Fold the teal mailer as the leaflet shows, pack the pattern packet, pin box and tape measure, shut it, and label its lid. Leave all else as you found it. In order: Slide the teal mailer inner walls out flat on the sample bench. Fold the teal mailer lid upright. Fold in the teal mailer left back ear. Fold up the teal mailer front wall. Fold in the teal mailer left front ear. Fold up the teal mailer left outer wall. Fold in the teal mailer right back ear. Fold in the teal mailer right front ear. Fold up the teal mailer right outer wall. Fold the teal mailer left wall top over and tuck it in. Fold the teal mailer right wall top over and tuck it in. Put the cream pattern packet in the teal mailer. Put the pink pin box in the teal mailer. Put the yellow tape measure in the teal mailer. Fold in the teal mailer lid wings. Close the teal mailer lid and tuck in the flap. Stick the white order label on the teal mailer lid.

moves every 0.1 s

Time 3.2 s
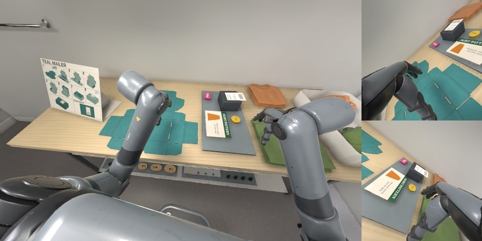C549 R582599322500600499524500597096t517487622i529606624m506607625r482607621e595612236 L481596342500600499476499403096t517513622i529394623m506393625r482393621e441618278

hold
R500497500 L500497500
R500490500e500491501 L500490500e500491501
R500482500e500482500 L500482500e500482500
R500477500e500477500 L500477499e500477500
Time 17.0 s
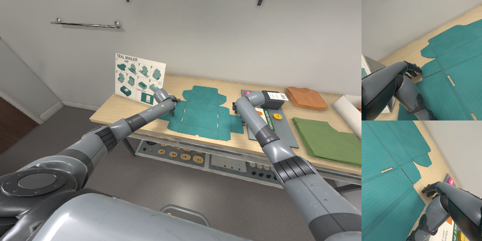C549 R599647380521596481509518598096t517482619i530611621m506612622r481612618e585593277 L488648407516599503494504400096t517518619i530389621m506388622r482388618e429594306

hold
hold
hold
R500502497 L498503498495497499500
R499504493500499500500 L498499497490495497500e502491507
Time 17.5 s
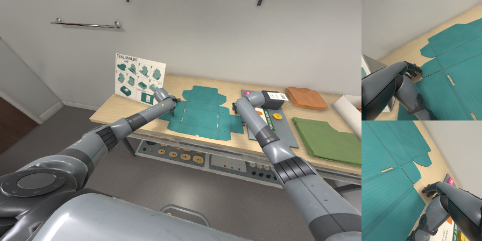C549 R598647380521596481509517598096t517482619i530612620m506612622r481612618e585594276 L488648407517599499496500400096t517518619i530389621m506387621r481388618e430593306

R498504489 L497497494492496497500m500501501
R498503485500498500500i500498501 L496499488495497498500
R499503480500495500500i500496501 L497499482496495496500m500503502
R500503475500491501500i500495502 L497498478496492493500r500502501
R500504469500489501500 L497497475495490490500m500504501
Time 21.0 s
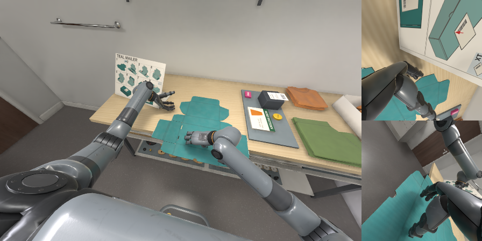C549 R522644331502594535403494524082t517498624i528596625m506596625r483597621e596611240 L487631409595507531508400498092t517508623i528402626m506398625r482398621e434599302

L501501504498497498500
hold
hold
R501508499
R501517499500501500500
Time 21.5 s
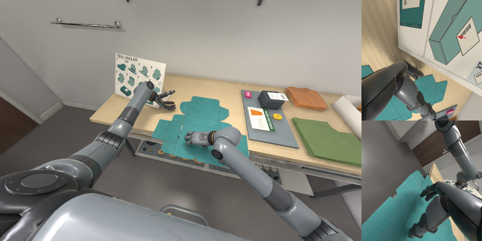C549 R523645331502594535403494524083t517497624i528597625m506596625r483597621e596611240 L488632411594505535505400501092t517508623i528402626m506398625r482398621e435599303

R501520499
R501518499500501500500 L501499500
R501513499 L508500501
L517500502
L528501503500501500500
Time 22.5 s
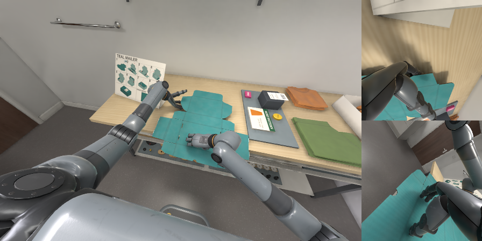C549 R524649331503593538403493525075t517500624i528593625m506592625r483592621e597611237 L507632413594505533505400501092t517508623i528402626m506398625r482398621e447595308

R522487522513499498500t500504500i500498500 Li501495498
R529498528516499497500t500515500i499492500m500495500
R526507523515499498500t500503500i500498500m500499500 Li501494498
R518513514513499498500t500497500i500501500m500501500 Li501494498
R510517507511500498500e495507487 Li501494497
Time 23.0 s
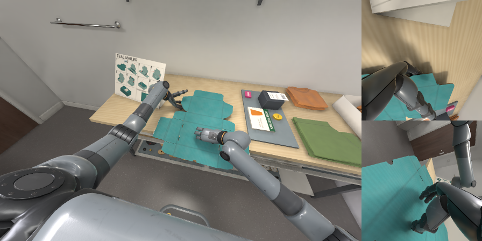C549 R537647344506579561403491521062t517509624i527587625m506588625r484589621e601609235 L508632413594505533505400501093t517508623i528400625m506398625r482398621e447595308

R505519502509500498500e493508487 Li501495497
R503516500505500499500e495505491 L499500500i500496497
Rt503496500e498502497 Li500496498
R503514501t504495500 Li500500499r500502501
Li500502501
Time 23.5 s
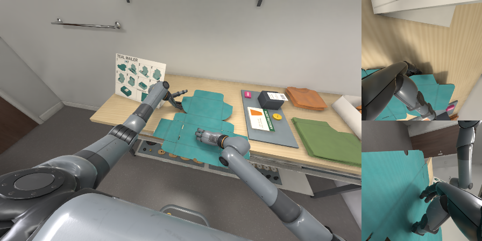C549 R538648345507572569403490520066t514507624i527589625m506589625r484589621e599611232 L508632414594505533505400500095t517508623i529396623m506398625r482396621e447596308

Rt505494500 Lr500503501
Rt506494500 L504499501r500504501
L515493500503502501500
Rt507493500 L526486497507505501500
L529481493509506501500
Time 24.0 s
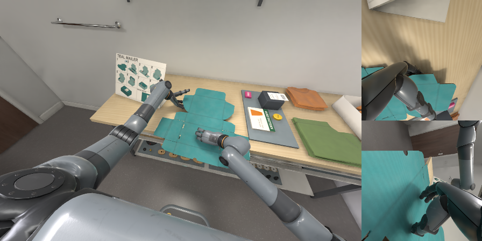C549 R538648346507572569403490520067t514505623i527588625m506589625r484589621e599611232 L512630413595504531506400496094t517508623i529398624m506398625r482396621e448596308

Rt508495500 L525479491511505501500t500499500i500501500r500505500
R503515498 L517477487514506501500r501506501
Rt509496500 L514475484517506500500t500498500i500501500r500505501e486515485
R504515497t509497500i500503500 L511475481517506499500t500499500i500501500m500501500r501507502
Rt510498500 L508476479517506499500t500499500i500502500m500503500r501505502
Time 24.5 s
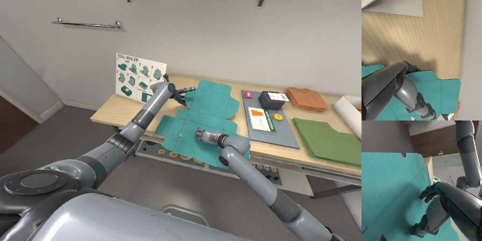C549 R539648346508572569403491521069t514503623i527588625m506589625r484589621e600611232 L519617405598501520508406467091t517506623i528400625m506398625r482394619e443603301

L505478478518507499500r501509502
Rt511498500i500502499 L503481476518507500500t500498500i500502500r501506502
L501483475518506500500m500501500r501509502
R502516497t512498501i500501500 L500484474518506500500r501505502
L498486473518507500500i500501500m500502500r501509502
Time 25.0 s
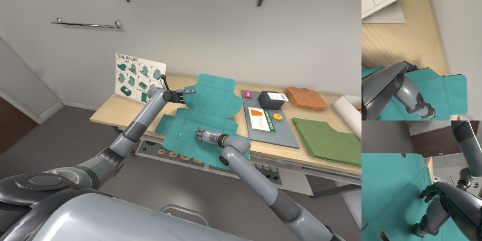C549 R539647346508571569403491520069t514504623i528591624m506589625r484589621e600611232 L517608393600499509505423436086t517504623i528402625m506401625r482395620e434610290

Ri500499501 L497488472518507500500t499499500i500501500m500502500r500505502
Rt513497500 L497490471518507500500t500495501i500503501m500501500
Ri500499500 L497492471518507501500t500490501i500505501m500502500
Rt514498500 L496494472518507501500t500484501i499509501m500504500
Rt515498501 L496497472518507501500t500483500i499510500m500505500
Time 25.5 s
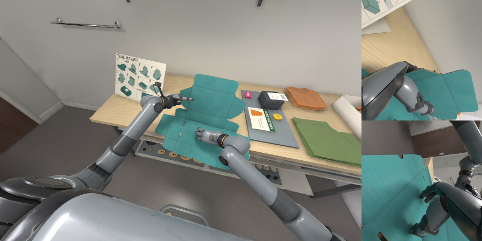C549 R538647346508571569402492520069t514504623i527590625m506589625r484589621e600611232 L513604377600500497498449414072t517495625i528408626m506404624r482396620e425614278

Ri500499500 L495500472517507501500t501482499i499511500m500507500r500506501
Rt516498501 L495502472517507501500t500510499i500495499m500502500r501513501
Rt516499500 L494503472518507501500r501514500
Rt509499500i500498500m500499500 L494505473518507502500t499511499i500497499m500504500r501516501
R502514499t503505500i500495500m500498500 L493508474518506502500t500505499i500499499m500501500r501510500
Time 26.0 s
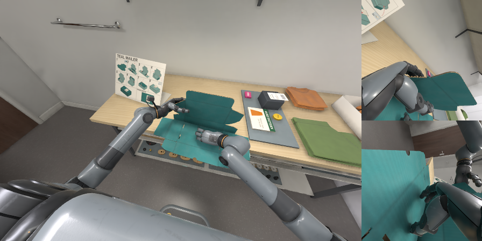C549 R538648346508572569402492520069t517504624i528590624m506589625r484589621e599611232 L509605363599505487489477403071t517495624i528409625m506408624r483406621e414614266

Rt501512501i499492501m500496500 L493510474518506501500t500500499r500504500
Rt502511501i499493501m500498500 L494512475518507502500t500501500i500499500m500499500r500503500
Rt502508501i500495501 L494514476518507502500t500499500i500501500m500501500r500504500
Rt503502500i500496500m500501500 L493516477517507502500
Rt503500500i500497500m500502500 L493517479517506502500t500498500i500502500m500501500r500502500
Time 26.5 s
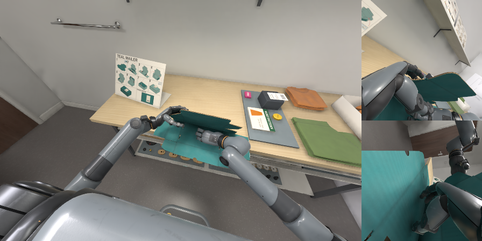C549 R538648346506572569403490520063t513509624i527590625m506586625r484589621e600611232 L504611348597514479477513404069t517496623i527410624m506410625r484411621e410614255

Rt503499500 L493519481518506502500m500502500r500502500
Ri500498500 L493520483518506502500t500498500i500503500m500503500r500501500
Rt504498500 L493516490514506503500t500494500i500504500m500501500r500501500
L493509502508505504500t500497500i500503500m500502500r500500499
Rm500501500 L493498521499502507500t500495500i500503500r500501500
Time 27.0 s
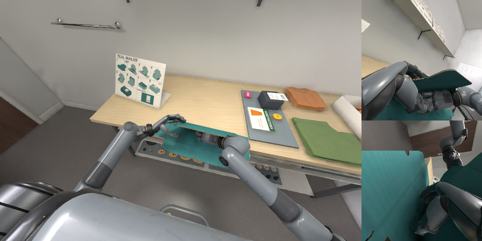C549 R538648346507572569403489520064t513508624i528590624m506588625r484589621e599611232 L500619341593525475467538414062t517491623i527415624m506413625r483409621e414617250

L493488537491499509500t500499500i500501500m500503500r500499500
Rt504497500 L493482547488498511500r501507500
L491483551487498512500t500499500i500501500m500501500r500501500
R502513500497500499500i500499501 L487488551490499513500t500500501m500503500r501506500
R502512500494500499500 L483496550493500514500t500499500m500501500
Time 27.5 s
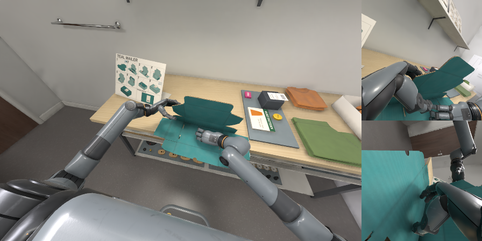C549 R538648346506572569403489520065t513508623i527590624m506589625r484589621e599611232 L495612360588536470463516409058t517490623i527416624m506414625r484413621e407607274

R503512501488501500500 L478504549497502515500t500494500i500504500m500502500r501508500
R503512502481501501500 L474510548500503516500t500488499i499507500m500502499r500503500
R504512502478501502500 L472513546502504517500t501481497i499511499m500505499
R504512501478502502500 L475513540502504515500t500504500i500499500m500502500
R504513501478502502500 L486508524501502509500
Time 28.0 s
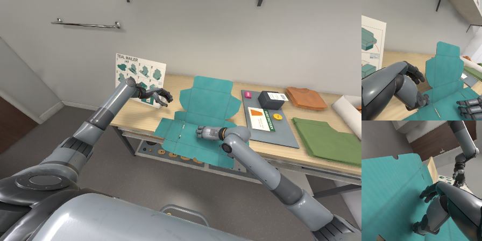C549 R539648346504588547403491524064t512509623i528590625m506589625r484589621e602606243 L480617386572560464454501411038t518476622i526424624m506419624r484419621e412594296

R504513500478502503500
R504513500478502503500
R504513499478501503500
R504513499478501504500 L501501501
R505513498480502504500 L502501501
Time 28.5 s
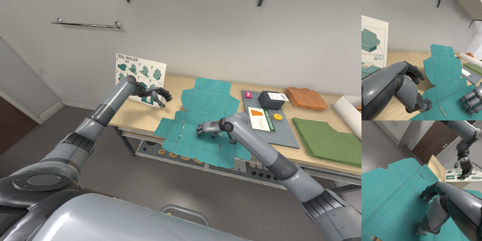C549 R539648347501599517404496528063t510510623i528591625m506589625r484589621e601600257 L479617388570562464454500411053t517488623i527419624m506419624r484418621e412593297

R504513497487502503500
R503513495493501502500
hold
hold
L500500501
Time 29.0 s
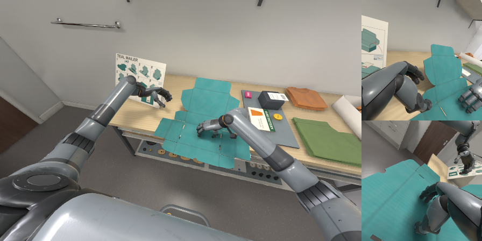C549 R540648347499600503404498529060t510512622i527589625m506589625r484589621e599598261 L479617388570562464454500411053t517488623i527419624m506419624r484418621e412593297

hold
R502514495496501502500 L501501501
R503514495493501503500
R503514495493501503500
R502514495495501502500
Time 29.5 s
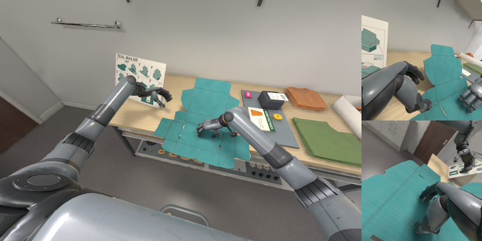C549 R540648347498600498405499530061t510511623i527589625m506589624r484589621e598598263 L479617388570562464454500411053t517488623i527419624m506419624r484418621e412593297

hold
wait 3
L502501502
L502502503
hold
hold
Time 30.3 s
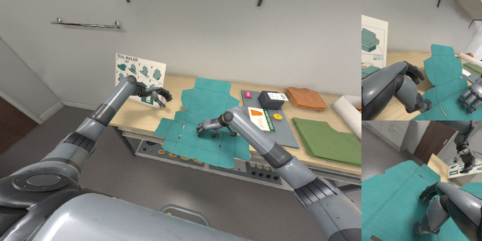C549 R540648348498600498405499530062t511511623i527589625m506589624r484589621e598598263 L480618388570562464454500411053t517488623i527419624m506419624r484418621e413593297

L501504501500500502500
R502514494497501501500 L502521504501501508500
R502514494497501500500 L503538508501502515500
L505547509500502518500
R502514495497500500500 L508544507500502518500
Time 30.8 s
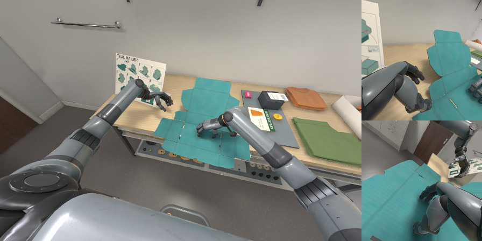C549 R539648347499600498405500530063t512510623i527589625m506589624r484589621e598598263 L480631390557573463453492412053t517488623i527419624m506419624r484418621e417592301

L517534499501501513500
L526521492501501508500
R503514494 L525511482
L518502476501500500500
L506498472502501496500
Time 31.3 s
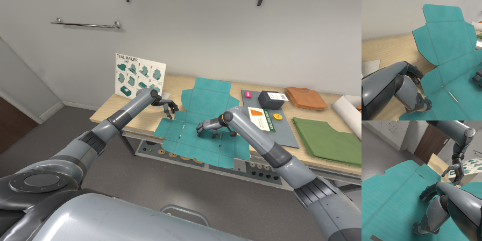C549 R539648347499600498405500530063t513510623i527589625m506589624r484589621e598598263 L490642384546580463452487413053t517488623i527418624m506419624r484418621e418596299

L498496472503502491500
L496498471504503489500e478510472
L499499471504504490500e481508473
L507500471502503494500i500502501
L514501472500501497500
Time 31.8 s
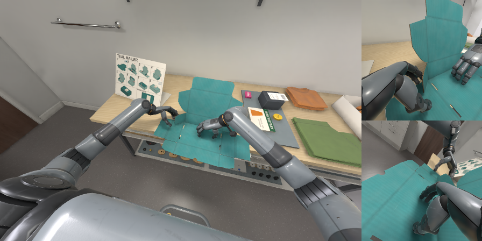C549 R540648347499600498405500530063t513509623i527589625m506589624r484589621e598598263 L490640369556575466448501415054t517488623i527417625m506419624r484418621e409601285

L523501478i500503500
L529501486i500503500
L532501493
L526500496
L499498493
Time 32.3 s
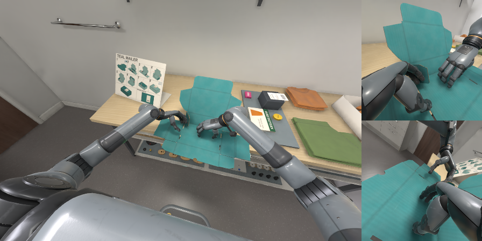C549 R540648347499600498405500530063t514509623i527589625m506589624r484589621e598598263 L503640361557575466448500415052t517488623i527420625m506419624r484418621e411604283

L471495489i500499500
L464495490
L474496493i500499500
L488499498i500499500
hold
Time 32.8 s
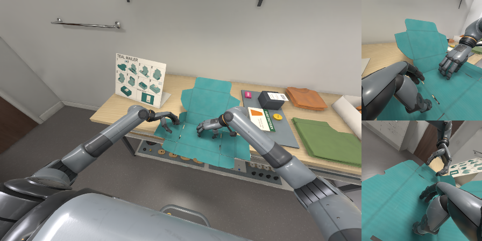C549 R540648348499600498405500530063t514509623i527588625m506589624r484589621e598598263 L490638356557575466448501415053t517488623i527419625m506419624r484418621e402601276

hold
L501500501
Lm500499500
Le507509496
Le517520491
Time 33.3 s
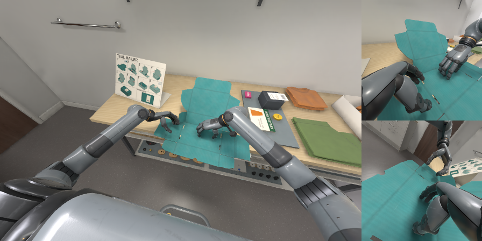C549 R540648347499600498405500530063t514509623i527588625m506589624r484589621e598598263 L490637356557575466448501415053t517488623i527419625m506418624r484418621e403602275

L501501501e523524489
Le525523490
L501501502e527521491
L501501502500500501500e526518492
Le516510495
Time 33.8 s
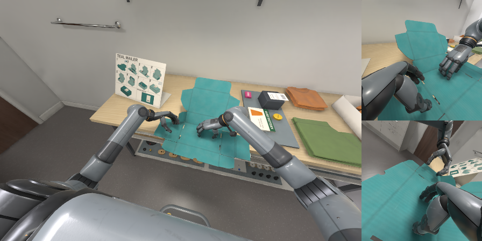C549 R540648347499600498405500530063t514509623i527589625m506589624r484589621e598598263 L490637356557575466448501415053t517488623i527419625m506418624r484418621e417614270

L501501501
hold
hold
hold
L508501487507502500500t500496500i500503500m500503500r500503500
L515502472515504500500t500491500i499509500m500509500r501509500
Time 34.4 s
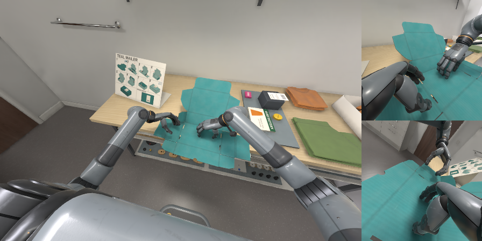C549 R540648347499600497405500530063t514509623i527588625m506589624r484589621e598598263 L491638354556576468447504415052t517488623i527420625m506419624r484419621e418615267

L519502465519505500500t500488500i499512499m500512500r501512500
L519501466519505500500t500489500i499508500m500511500r501511500
L518502467518505500500t500497500i499506500m500505500r500505500
L518502467518506500500t500498500m500503500r500503500
L518502466518506500500t500499500m500501500r500501500
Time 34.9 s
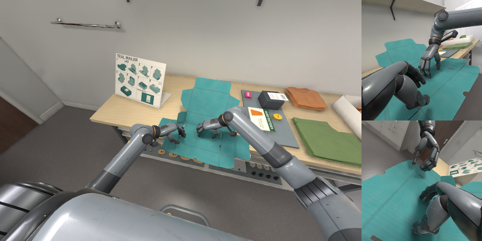C549 R540648347499600498405500530063t514509623i527589625m506589624r484589621e598598263 L501639335554584494438534429028t517476624i525433625m506432624r486432621e416618247

L518502466518505500500t501488497i499507498m500504499
L518502467518505500500t500499500i500501500m500500501
L518502467518505500500t500501500i500498500m500500501
L517503467518505500500t499504501m500499500
L517504467518505500500i500498500e497490471
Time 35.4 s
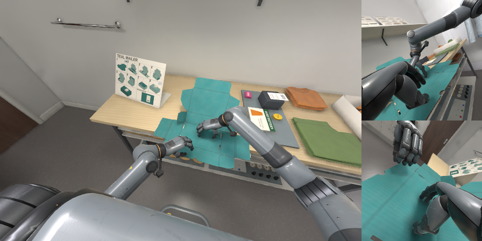C549 R540648347499600498405500530063t514509623i527589625m506589624r484589621e598598263 L510640317553583518433555450024t517474623i525433625m506433625r486433621e415614228

L518510471516504500500
L519518477512503500500
L519529488507502500500
L518533501
L515522516500501500500
